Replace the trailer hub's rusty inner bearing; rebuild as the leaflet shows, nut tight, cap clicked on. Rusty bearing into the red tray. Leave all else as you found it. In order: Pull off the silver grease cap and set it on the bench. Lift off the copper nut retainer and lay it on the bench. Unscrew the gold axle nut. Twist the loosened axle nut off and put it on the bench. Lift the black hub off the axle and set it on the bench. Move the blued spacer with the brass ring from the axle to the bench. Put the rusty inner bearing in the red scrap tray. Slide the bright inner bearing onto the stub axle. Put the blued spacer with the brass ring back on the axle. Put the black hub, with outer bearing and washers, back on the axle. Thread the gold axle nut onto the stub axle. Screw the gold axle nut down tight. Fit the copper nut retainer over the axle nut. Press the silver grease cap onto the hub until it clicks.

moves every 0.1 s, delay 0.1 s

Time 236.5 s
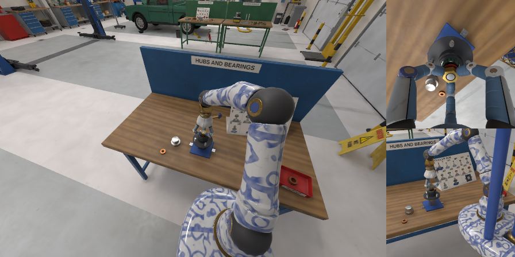C548 R516650376500600500472500404025t500480633i518510633m482511633e544548310

R500500500500558500500t500519485i475486477m525485476
R500499500500557500500t500520485i475486476m526485475
R501498500500557500500t500519487i476484477m527487476
R501498501500558500500t500518488i478484479m526488478
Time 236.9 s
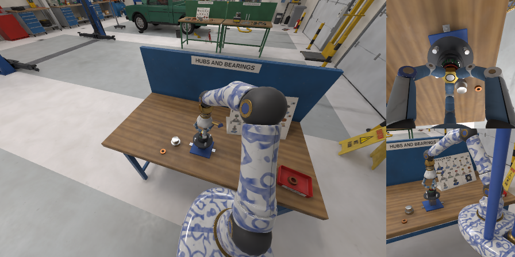C548 R516651376500600500410500457022t500481631i515511631m482508631e539547309

R500498501500558500500t500516489i480484481m525489480
R500499501500558500500t500514490i482485483m523490482
R501499501500558500500t500512492i484486485m521491484
R501499500500558500500t500511493i485487487m520492486
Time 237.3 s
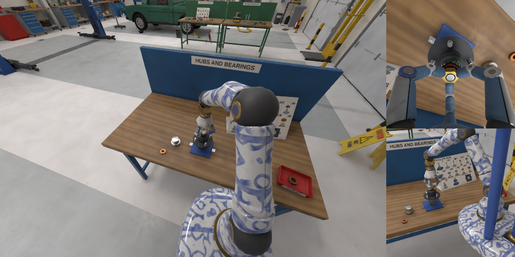C548 R516651376500600500409500540022t500481631i515511631m482508632e533546308

R501499500500558500500t500510493i486487488m519493487e484500497
R501499500499558500500i487487488m518493487
R501499500500558500500t500510494i487488489m518494488
R501499500500558500500t500510494m517494488
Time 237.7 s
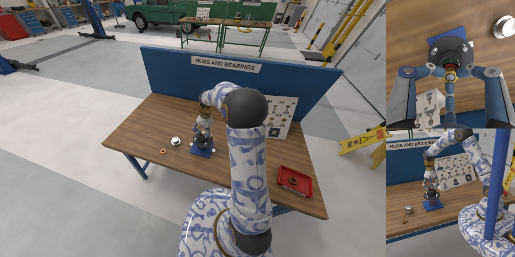C548 R516650376500600500461500592022t500481631i515511631m483508632e527546307

R501499499500557500500m517494488
R501499500500557500500i487488488
R501499499500558500500
R500499499500559500500
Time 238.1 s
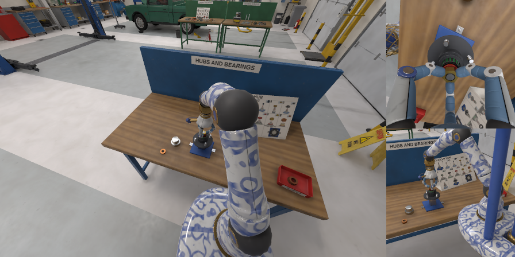C548 R516650376500600500553500585022t500480632i516510632m483508632e522547306

R500500500500558500500
R500500500500557500500
R500500500499558500500
R500500500499558500500t500511493i486488488m518493488
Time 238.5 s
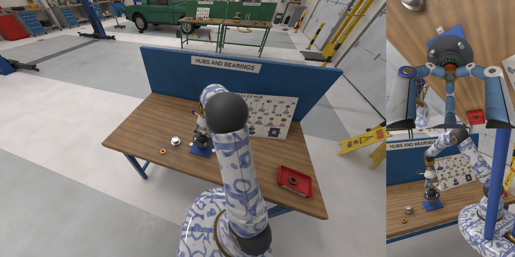C548 R516650376500600500599500515022t500480632i516510632m483508632e517548305

R500500500500554499500
R500499500500534499500
hold
R500500500500502500500
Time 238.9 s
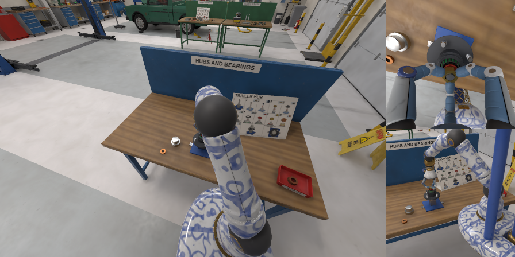C548 R516650376500600500584500446022t500480632i516510632m483508632e512549304

Rt500510494i488488489m516495489
Rt500507496i491490492m513497492
Rt500505497i493493494m510497494
R500499501500499500500t500502499i497497498m504499498
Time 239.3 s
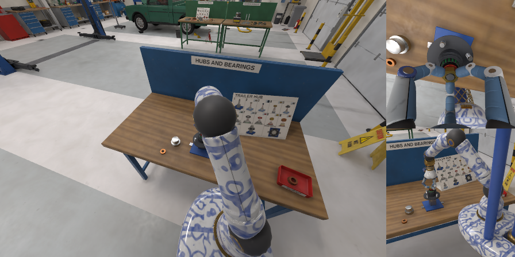C548 R516651376500600500583500444022t500480632i516510632m483508632e511549304

R500499501500498500500t500499500i500501500m499500500
R500500500500494500500i501501500m499500500
R500500500500487500500t500498500i502501500m499500500
R500500500500470500500t500497500m498501500
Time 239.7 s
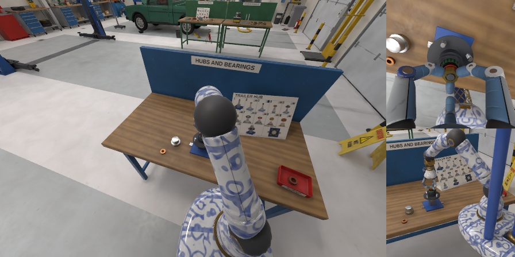C548 R516650376500600500585500448025t500479632i517511632m482509632e512549304

R500500500500452500500t500495500i504502500m496503500
R501499500500444500500i504502500m495504499
R500499500500443500500m497503500
R500500500500442500500
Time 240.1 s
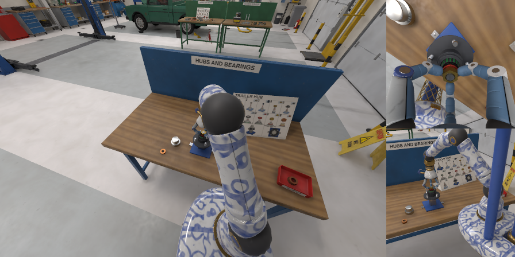C548 R516651376500600500600500496031t500475632i520512632m479511632e516548305

R500500500500442500500t500500501i501500501
R500499500500442500500
R500499500500442501500e510499502
R500500500500443501500
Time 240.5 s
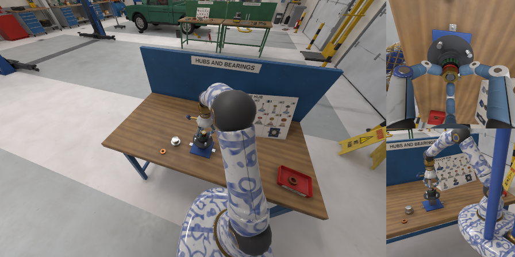C548 R516650376501600500560499580036t500474633i522513633m477513632e522547306

R500500500500442500500
R501500500500443500500
R500500500500443500500
R500500500500443500500
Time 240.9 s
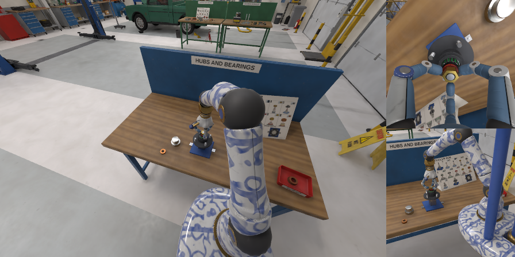C548 R516650376500600500479500598036t500474633i523513633m477513632e527546306

R500499500500442500500
R500499500500442500500
R500500500500442500500
R500500500500443500500
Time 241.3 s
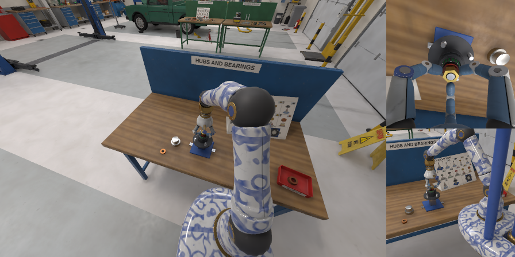C548 R516650376500600500418500558036t500474633i523513633m477513632e532546308

R500500499500442500500
R500500499500443500500
R500500500500443500500
R500499500500443500500
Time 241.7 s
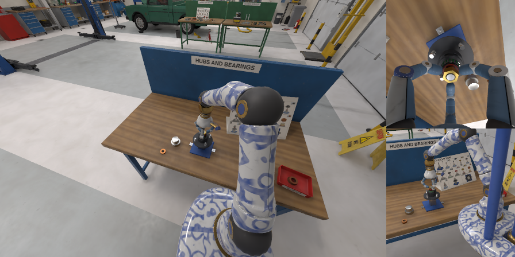C548 R516650376500600500406500465036t500474633i523513633m477513632e538547309

R501499500500443500500
R501500500500442500500
R500500500500446500500
R500500500500466500500
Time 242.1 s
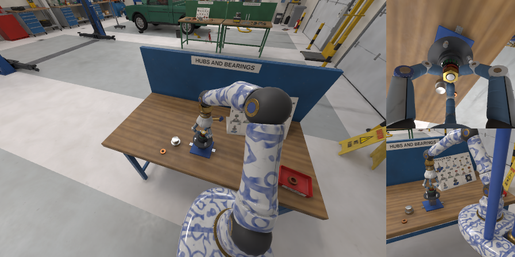C548 R516650376500600500465500406036t500474633i523513633m477513632e543548310

hold
R500500500
hold
Rt500503500i497499500m502499501
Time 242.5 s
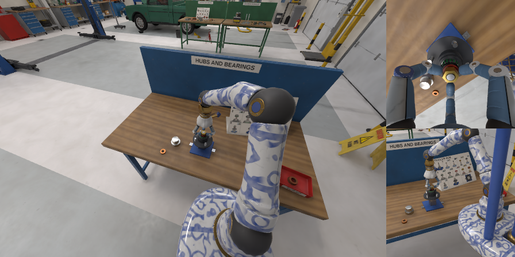C548 R516650376500600500494500400036t500474633i523513633m477513632e546549311

Rt500505500i495497500m504498501
R500500500500502500500t500505500m504498500
R500500500500505500500t500504500i495497500m505497500
R500499500500511500500t500503500m505497500
R500499500500529500500t500499499i499499499m501499499
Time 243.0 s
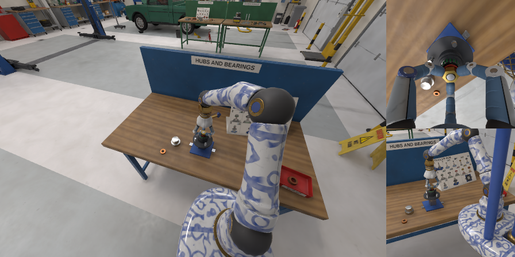C548 R516650376500600500490500400027t500479633i518510633m481511633e545549311

R500500500500547500500t500507495i488494492m511494492
R500500500500556500500t500513490i480489484m519489484
R500499500500558500500t500517488i476487479m523486479
R500499500500558500500t500517488i476486478m524486479
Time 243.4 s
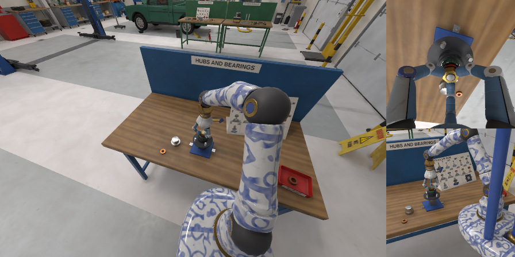C548 R516651376500600500436500423023t500480632i516509632m483510632e541548310

R500499501500557500500t500516489i478486479m524488479
R500498501500557500500t500515490i480486481m523490481
R500498501500558500500t500513491i482486483m522491483
R500499501500558500500t500512492i483487485m521492485e483498496
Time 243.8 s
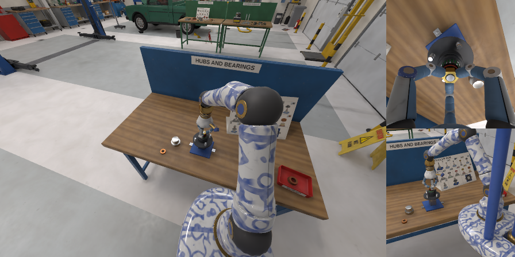C548 R516651376500600500400500498022t500481631i515510632m482508632e536547309

R500499501500558500500t500511493i484488486m519493486
R500499501500558500500t500510494i485488487m519494487
R501499501500558500500i486488488m518494488
R501499501500558500500t500509494
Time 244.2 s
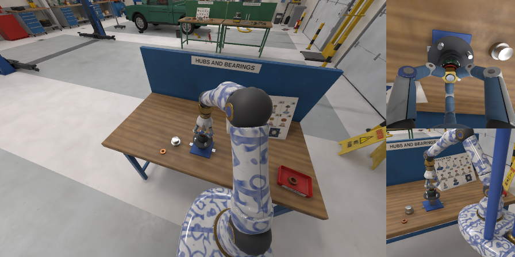C548 R516651376500600500434500575022t500481631i515510632m482508632e530546307

R501499500500558500500i486489488m517494488
R501499500500557500500m517495489
R501499500499557500500i487489488
R500499500499558500500
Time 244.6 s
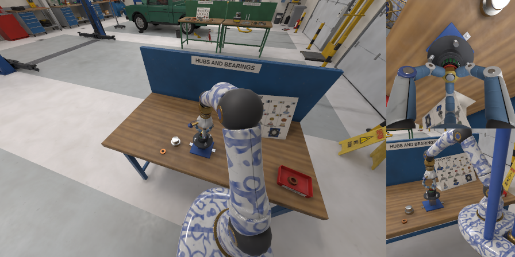C548 R516651376500600500513500599022t500480631i516509632m483508632e525547306

R500499500500558500500i486489488
R500499499500557499500
R500499499500557499500
R500499500500558500500
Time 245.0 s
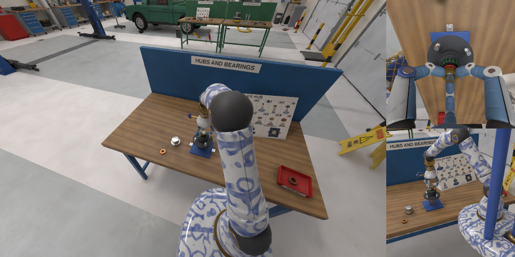C548 R516651376500600500584500555022t500480631i516509632m483509632e519547305

R500499500500558500500
R500499500500558500500
R500499500500554500500
R499499500500534500500
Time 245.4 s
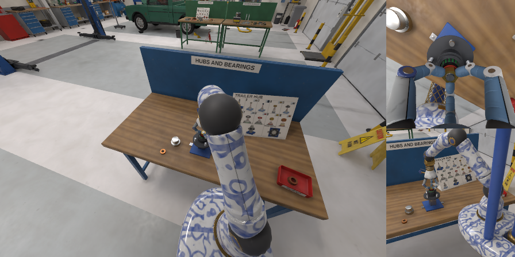C548 R516651376500600500596500472022t500480631i516509632m483509632e514549305

hold
R500499500500502500500t500510494i485488487m517494488
hold
hold
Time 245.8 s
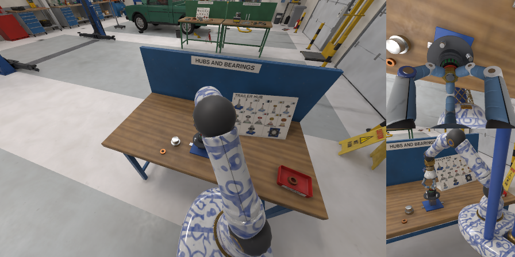C548 R516651376500600500583500444022t500480631i516509632m483509632e511549304

R499499500500499500500t500508496i489491491m513495492
R499499500500498500500t500503499i496497498m505498498
R499499500500494500500t500499500i501500500m499500500
R500499500500487500500t500498500m499501500
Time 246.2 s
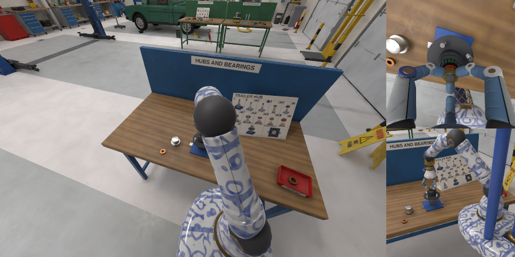C548 R516651376500600500584500446023t500480632i516509632m483509632e511549304

R500500500500469500500t500497500i501501500m498501500
R500500500500452500500i502501499m498501499
R500500500500444500500t500496500i505503500m496503500
R500500500500443500500i505502500m496503500
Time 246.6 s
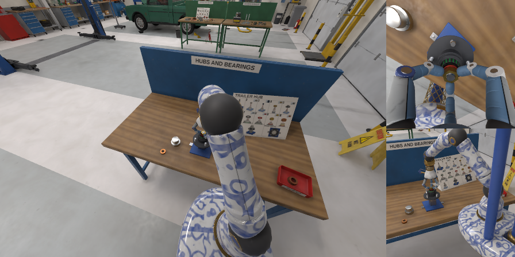C548 R516651376500600500600500496029t500477632i519512633m480510632e515548305

R500499500500442500500i505502500m497504500
R501499500500443500500t500499501i502501500m499502500
R501500500500442500500t500499501
R500500500500443500500i499500500m501499500
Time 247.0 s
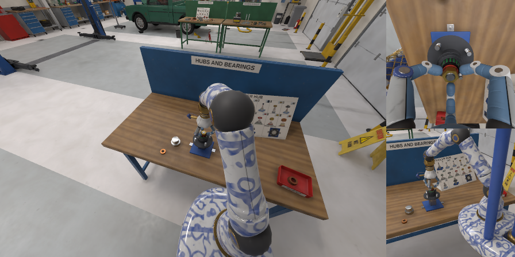C548 R516651376500600500569500573037t500474632i524513633m477514632e521547306

R500500500500442500500e509499501
R500499500500443500500
R500500500500443500500
R501500500500442500500
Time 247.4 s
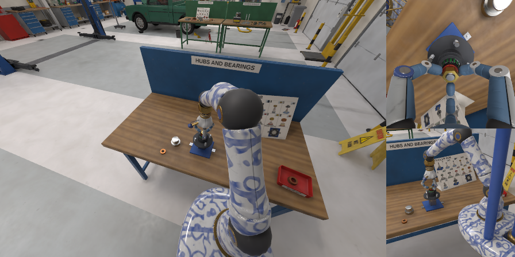C548 R516651376500600500501500600036t500474633i523513633m478513632e525546306

R500500500500442500500
R500499500500443500500
R500500500499443500500
R500500500499443500500
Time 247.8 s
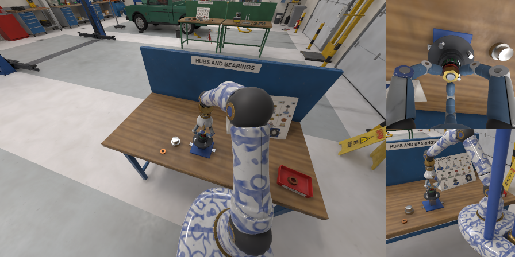C548 R516651376500600501424500566036t500474633i523513633m478513632e531546307

R500500500500443500500
R500499499500443500500
R500500499500442500500
R500500500500442500500
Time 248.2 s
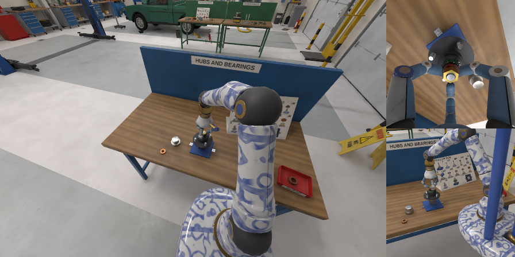C548 R516651376500600500403500476036t500474633i523513633m478513632e536547309

R500500500500443500500
R500499500500443500500
R500500500500442500500
R501500500500446500500
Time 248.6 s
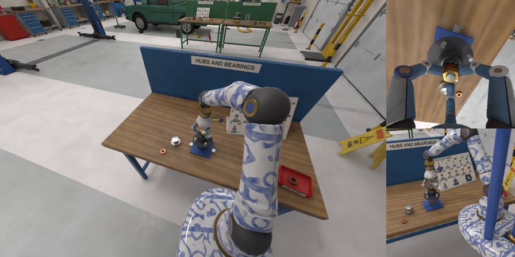C548 R516651376501600500455500411036t500474633i523513633m478513632e542548310

R500500500500466501500
R500500500500488501500
hold
hold
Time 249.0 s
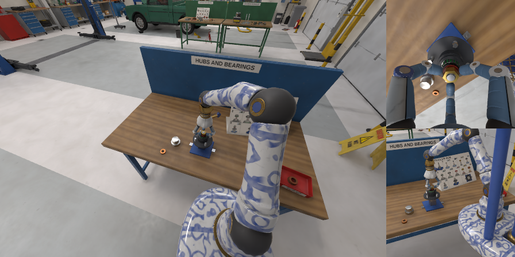C548 R516651376500600500494500400036t500474633i523513633m478513632e546549311

Rt500503500i498498500m502499500
R500499499500502500500t500505500i496497500m504498500
R500499500500505500500i496497500
R500500500500511500500t500504500i496498500m504498500
R500500500500530500500t500503500i496498500m504498500
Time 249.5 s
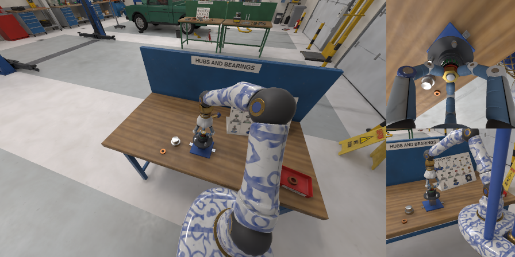C548 R516651376500600500489500401028t500478633i519511633m481511632e546549311

R500500500500549500500t500503500m500500501
R500500500500557500500t500507495i488493492m512492492
R500500500500559500500t500516487i477487479m523486479
R500500500499560500500t500521483i472484472m527483472
